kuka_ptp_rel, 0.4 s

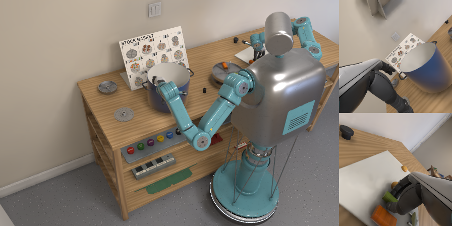R joints 103 44 -125 96 63 -86 139, 511 -367 866, 0 0 -100, 18 -98 0, 20, tips 15 26 124, 22 61 126, 4 61 125. L joints -12 44 81 122 90 -97 -18, 292 520 1092, 34 -6 -94, -92 16 -34, 96, tips 15 12 123, 21 -106 124, 4 -106 125. Torso joints 297. Base. Camera -748 1096 2128, 61 -37 -70, -50 -87 3

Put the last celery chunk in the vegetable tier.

R: PTP_REL {A1 3.51, A2 0.37, A3 2.13, A4 2.26, A5 2.18, A6 -3.84, A7 -1.98}
R: GRIP(2.7)
R: SET_thumb({thumb_x 0.3, thumb_y 5.8, thumb_z -1.7})
R: SET_index({index_x -0.1, index_y -4.8, index_z -1.2})
R: SET_middle({middle_x 0.0, middle_y -2.4, middle_z -0.8})
L: PTP_REL {A1 0.00, A2 0.00, A3 -0.04, A4 -0.08, A5 -0.03, A6 0.03, A7 -0.06}
